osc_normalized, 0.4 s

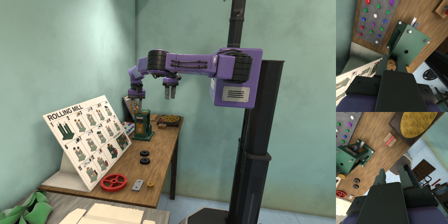R 371 -210 232, 0 0 -100, -63 -78 0, 40. L 538 -41 172, 0 -1 -100, -96 -26 0, 27. Base. Camera 215 1000 452, 13 -96 -25, -99 -15 4

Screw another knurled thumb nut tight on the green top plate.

[0.000, 0.000, 0.000, 0.000, 0.000, 0.000, 0.16, -0.083, 0.306, -0.002, 0.000, 0.000, 0.000, 0.43, 0.000, 0.000, -0.001]
